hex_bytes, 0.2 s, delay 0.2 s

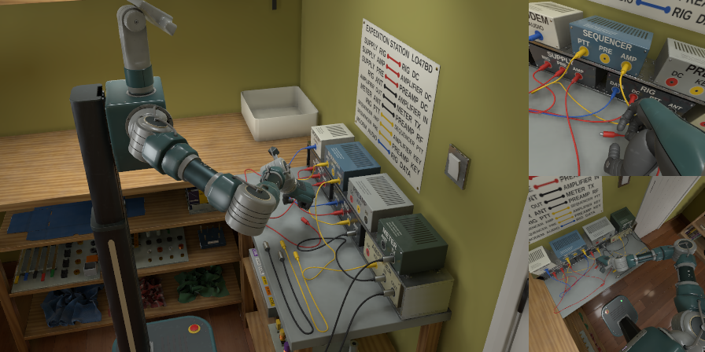R 91 938 1413, -16 92 37, 97 7 23, 11, tips 18 29 106, 18 65 108, 6 44 74, -10 40 66, -21 39 59. Base. Camera 1031, -1 51 86, 100 1 0

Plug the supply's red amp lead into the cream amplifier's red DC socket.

75389392B8427BB6A9E32800800800800800800800800800800800800800800800800800800
